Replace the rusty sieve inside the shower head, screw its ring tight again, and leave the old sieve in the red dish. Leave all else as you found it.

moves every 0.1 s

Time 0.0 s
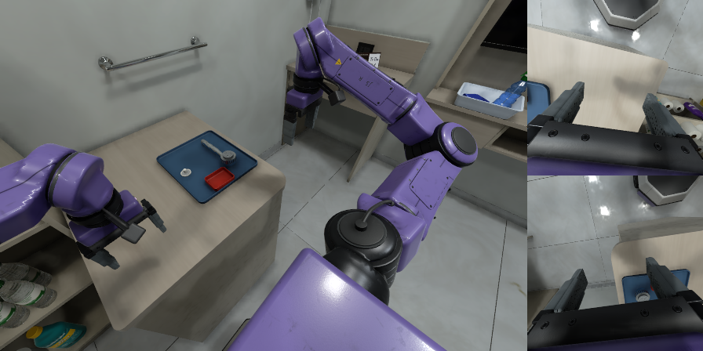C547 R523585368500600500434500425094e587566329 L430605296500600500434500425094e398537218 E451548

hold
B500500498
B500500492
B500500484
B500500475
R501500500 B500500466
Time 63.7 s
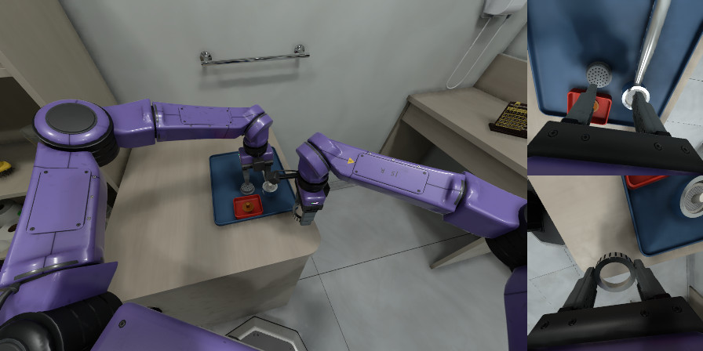C547 R525622326500600500491500600059e595566280 L489625360500600500597500523057e420549318 E516548

L477512502
L490509501
hold
hold
hold
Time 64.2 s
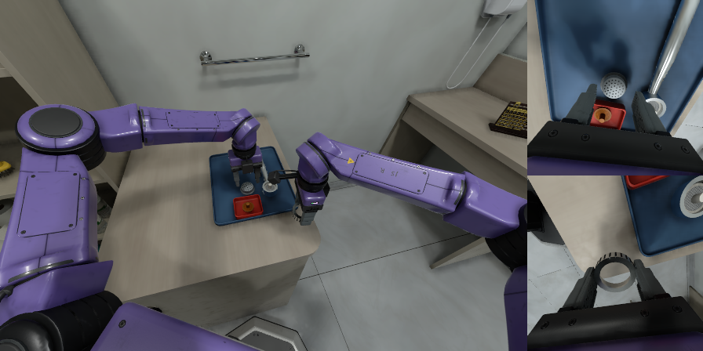C547 R525622326500600500491500600059e595566280 L483628361500600500597500523057e416550317 E516548

L499505499
L499510499
L499517499
L499519500
L499519500
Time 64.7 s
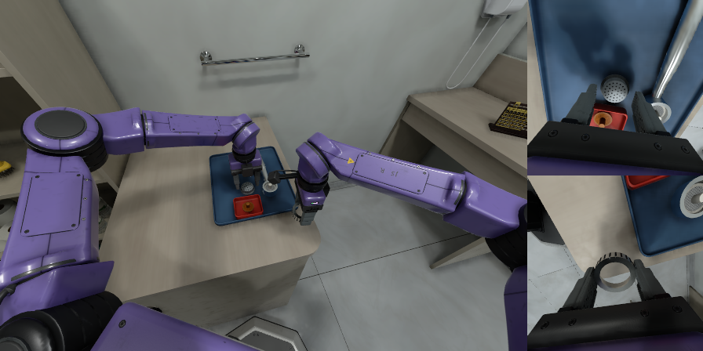C547 R525622326500600500491500600059e595566280 L483633361500600500597500523057e416552317 E516548

L500516500
L500510500
L500505500
hold
L500500500500500500478
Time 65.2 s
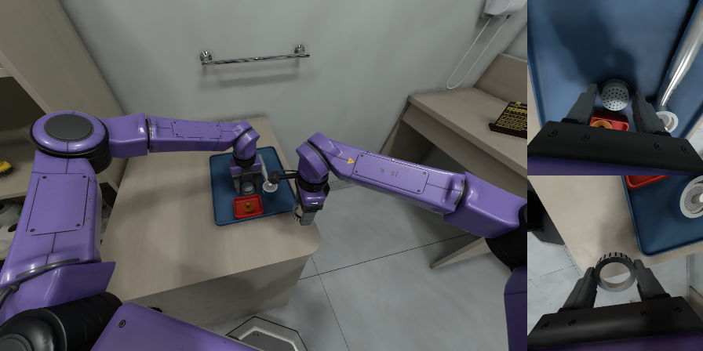C547 R525622326500600500491500600059e595566280 L483637361500600500597500523057e416554318 E516548

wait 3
L500500499
L500500499500500500492
hold
hold
L500492500
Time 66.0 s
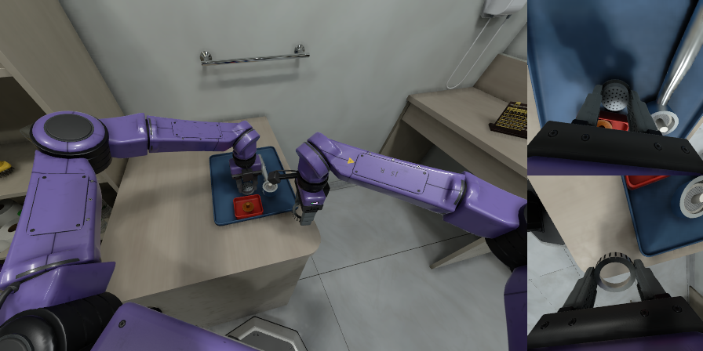C547 R525622326500600500491500600059e595566280 L483637360500600500597500523041e416554318 E516548

L501483500
L504469500
L510461499
L526467498
L542480496
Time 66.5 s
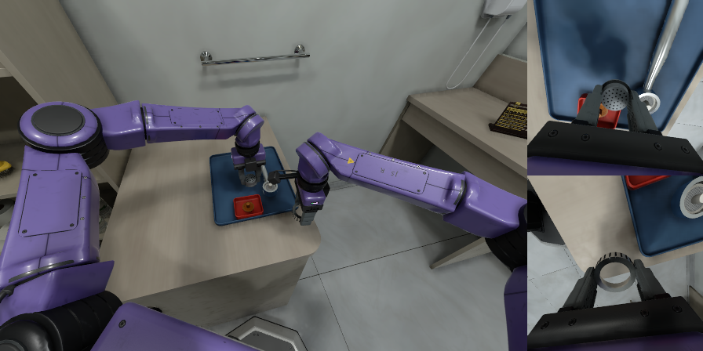C547 R525622326500600500491500600059e595566280 L488625360500600500597500523041e418549317 E516548

L545493496500500500500
L537499497
L521501498
hold
hold
